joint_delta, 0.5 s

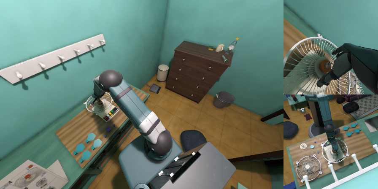R joints -16 50 92 1 -2, 676 190 929, 1 -1 -100, 96 29 0, 72, tips 15 -12 123, 15 106 124, 6 43 75. Torso joints 718. Base. Camera 5 132 1666, 54 -35 -77, -54 -84 0

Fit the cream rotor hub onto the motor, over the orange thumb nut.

R534425572500530476t501517502i500485502m500500500
